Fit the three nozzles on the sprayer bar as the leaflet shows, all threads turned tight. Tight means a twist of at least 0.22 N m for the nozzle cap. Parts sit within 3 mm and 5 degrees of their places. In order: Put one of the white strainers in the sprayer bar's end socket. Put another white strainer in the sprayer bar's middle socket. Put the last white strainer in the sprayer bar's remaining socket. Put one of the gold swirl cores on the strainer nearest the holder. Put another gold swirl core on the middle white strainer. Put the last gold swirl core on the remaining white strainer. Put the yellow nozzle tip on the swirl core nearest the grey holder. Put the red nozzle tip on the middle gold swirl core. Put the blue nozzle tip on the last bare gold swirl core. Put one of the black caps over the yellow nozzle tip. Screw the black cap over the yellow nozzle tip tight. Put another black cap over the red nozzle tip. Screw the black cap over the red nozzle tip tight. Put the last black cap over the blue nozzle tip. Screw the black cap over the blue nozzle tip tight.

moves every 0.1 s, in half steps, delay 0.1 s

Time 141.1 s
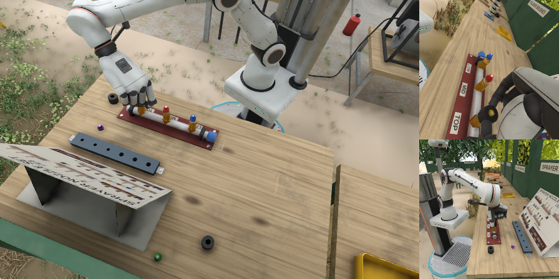C557 R455673394501600500578499437016t524540654i525590656m509564589r486561579l469559572e521597448

R501498502500552500500t502511496i502489496m500500501
R501498502500572500500t502514496i502487495
R501498502499586503500t502515495i502486494
R501498504499594503500m500500499
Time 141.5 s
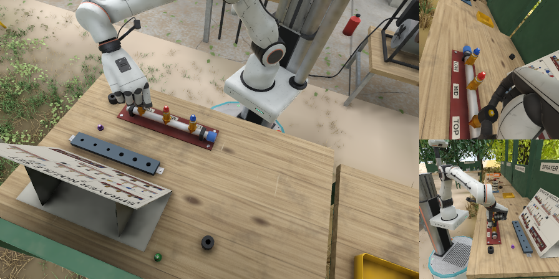C557 R454673394502600501553500415015t524540654i525589656m509564590r486561579l469559572e528591452

R501498504497596503500
R501498504497590505500
R501498504499582504500
R501498504499576504500
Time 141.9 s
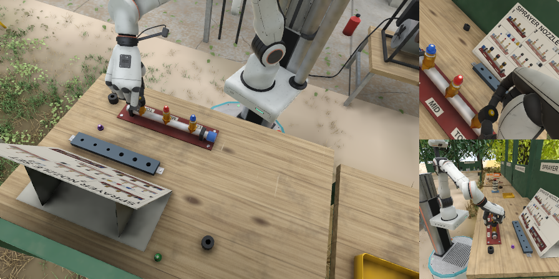C557 R454673394503600500487500401015t524541654i525589656m509564589r486561579l469559572e546580459

R501498504499566504500
R503498503499556504500
R503498503501550502500
R503500503501548502500
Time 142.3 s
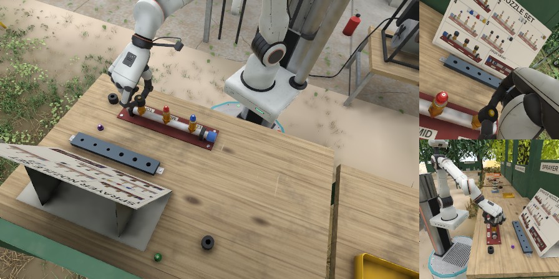C557 R454673395502600499441501419015t524541654i525589656m509564589r486561579l469559572e559575462

R503500503501544502500
R503498503501540502500
R503498503503540501500
R503498503503538501500
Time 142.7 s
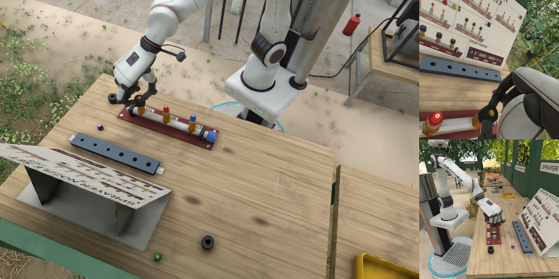C557 R454674395502600499417501444014t524541654i525590656m509564589r486561579l469559572e565574463

R503500501501540502500
R503500501501542502500
R503500503503544501500
R503500503502552499500
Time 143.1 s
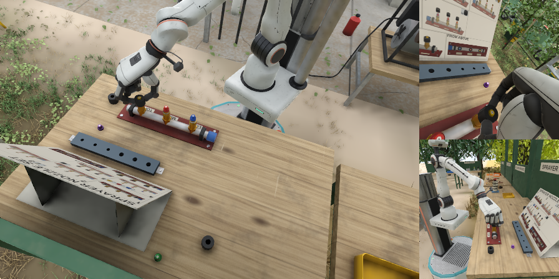C557 R454674395501600499405501467014t524541654i525590656m509564589r486561579l469559572e567574462

R503500503502560499500
R503498503503564501500
R504500501503576501500
R504500501502586499500
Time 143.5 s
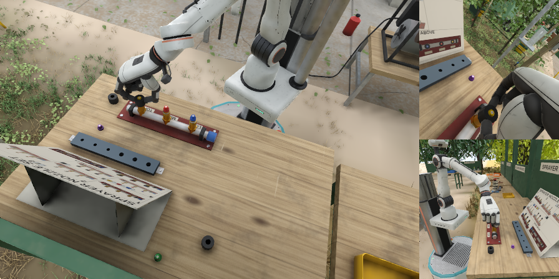C557 R455674396501600499401501515015t525541654i525589656m509564589r486561579l469559572e564575458

R504500501502592499500
R504500501501594497500
R504500501501594497500
R503500501501594497500
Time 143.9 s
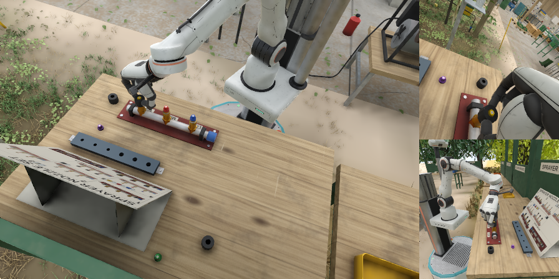C557 R455674395500600499433500574015t525541654i525589656m509564589r486561579l469559572e553580445

R503500501501596497500
R502500499501592496500
R502500499499588496500
R502500499499582498500t501508497i501492497
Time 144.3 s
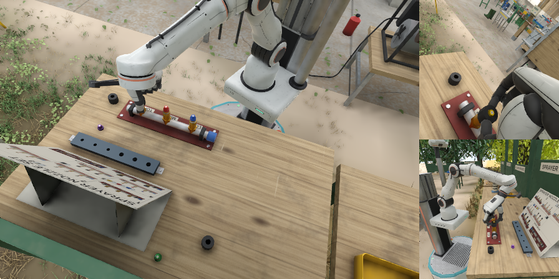C557 R456674395499600500497500600015t525541654i525589656m509564589r486561579l469559572e538592432

R503500501499568498500t500501500i500499500
R501500502497538497500t500499500i500501500
R501498502497488497500t500499500i500502500
R501498504499448498500t500498500
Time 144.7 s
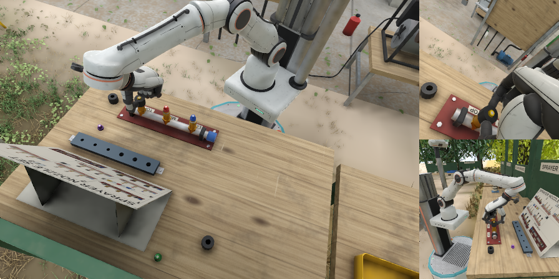C557 R456674394500600500544500590017t524539655i525590657m509564589r486561579l469559572e526603428

R501498504500428500500t500498500i500502500
R501498502500418500500t499496500i499506499m500499505r500498503l500499502
R501496502498412501500m500498510r500497509l501497507
R501496502498406501500t499499500i499503500m500497511r500499507l501498505
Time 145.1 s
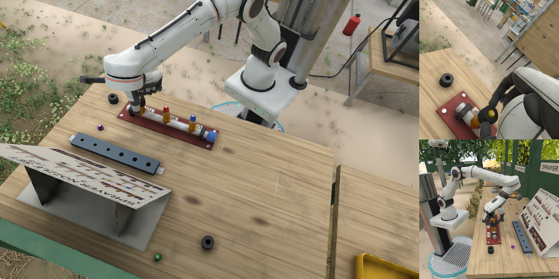C557 R456674395501600500507500600020t525537655i525593657m509564589r486561579l469559572e536593431

R501496502499404503500t500501500m500500509r500499504l502497505
R501496502499402503500m500501506r500500503l501498504
R501496502499406503500t500501500m500501504l501498504
R499496503498404501500r500500503
